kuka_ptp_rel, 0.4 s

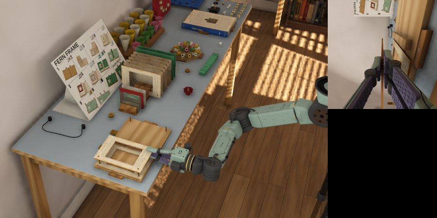R joints 11 60 -89 104 -30 -91 -11, 809 337 54, 100 1 0, 0 -5 -100, 3. Torso joints 603. Base. Camera 330 1406 1220, 29 -72 -63, -92 -38 1

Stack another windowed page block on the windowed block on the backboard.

PTP_REL {A1 0.04, A2 -0.34, A3 -0.32, A4 -0.30, A5 -0.39, A6 0.19, A7 0.35}
GRIP(0.1)
